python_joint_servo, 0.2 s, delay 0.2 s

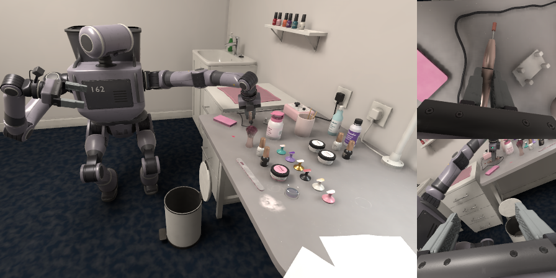R joints 59 24 -20 104 -72 83 -9, 410 -57 905, -9 96 -27, 96 1 -28, 94. L joints 108 45 -106 23 -109 109 130, 448 647 785, -33 32 -89, 36 91 19, 19. Torso joints 74. Camera 1355 181 1229, -83 24 -50, 26 97 4
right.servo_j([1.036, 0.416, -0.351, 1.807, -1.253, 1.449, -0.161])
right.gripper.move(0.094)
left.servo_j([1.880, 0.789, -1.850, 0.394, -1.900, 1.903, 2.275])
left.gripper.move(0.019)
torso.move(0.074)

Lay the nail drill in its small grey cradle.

right.servo_j([1.036, 0.416, -0.351, 1.808, -1.253, 1.449, -0.161])
left.servo_j([1.964, 0.892, -1.861, 0.617, -1.935, 1.868, 2.140])
left.gripper.move(0.000)
